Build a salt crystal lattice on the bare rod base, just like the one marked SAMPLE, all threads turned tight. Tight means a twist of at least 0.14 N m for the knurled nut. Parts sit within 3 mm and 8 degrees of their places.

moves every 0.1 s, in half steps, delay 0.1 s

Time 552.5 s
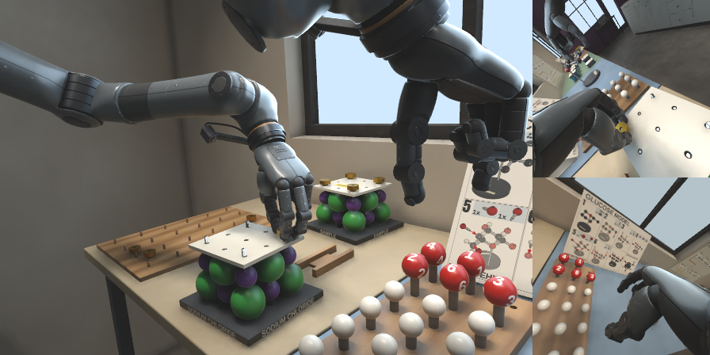C512 R540522332500600500597500524040t517508624i527584625m506544575r487540567e475440252 L501550393500600500450500586016t518469623i525436625m506436624r486458556e407495440

L500498502500494500500t500501500i500499500m500499500
Lt500501500i500499500m500499500
L502500500t499502499i500499499m500498499
Lt499502500i500498500
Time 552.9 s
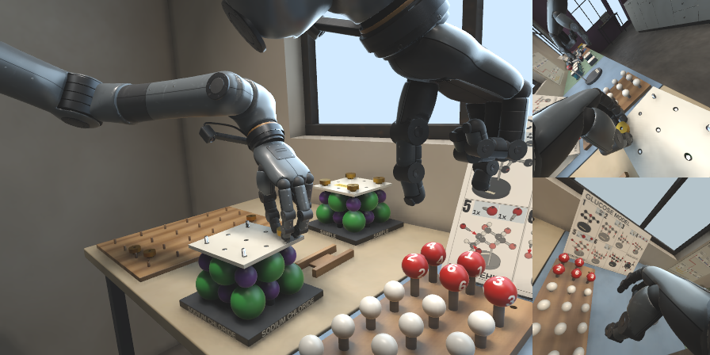C512 R540522332500600500597500524040t517508624i527584625m506544575r487540567e475440252 L502550394500600500447500585020t519471623i525434625m506433625r486458556e406495441

L500500500t499508500i501493500m500493500r500501503
Lt498510500i501492500r500502506
Lt499507500i500495499r500502508
Li500498500
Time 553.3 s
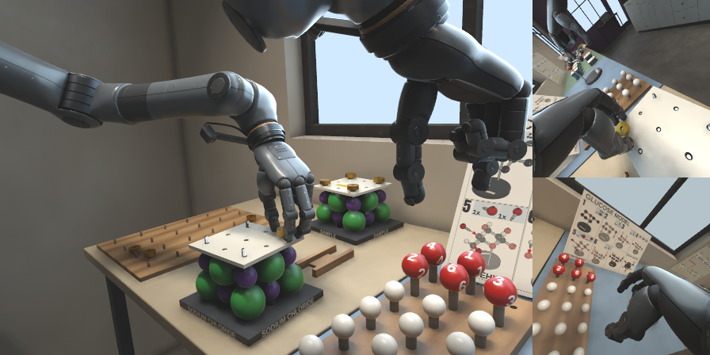C512 R540522332500600500597500524040t517508624i527584625m506544575r487540567e475440252 L502550394500600500447500585035t517479623i526427625m506427624r487459561e407495440

L500492500r500500504
L498476502
L497468514500496500500r500500502
L491474539500490500500
